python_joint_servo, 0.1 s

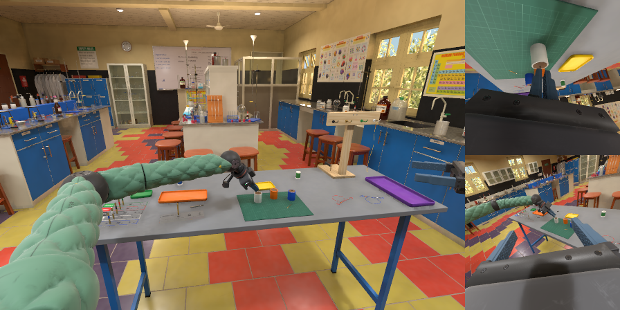R joints 59 11 -24 80 -73 77 -47, 900 50 304, -11 99 -8, 99 11 -2, 110. L joints 79 72 -80 89 -94 47 155, 901 594 74, 62 -20 -76, 58 77 28, 5. Torso joints 591. Camera 135 67 540, 72 62 -32, 66 -76 0
right.servo_j([1.022, 0.193, -0.424, 1.391, -1.271, 1.337, -0.822])
right.gripper.move(0.110)
left.servo_j([1.376, 1.249, -1.405, 1.556, -1.636, 0.828, 2.704])
left.gripper.move(0.005)
torso.move(0.591)

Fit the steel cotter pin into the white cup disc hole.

left.servo_j([1.368, 1.250, -1.406, 1.554, -1.637, 0.818, 2.702])
left.gripper.move(0.006)
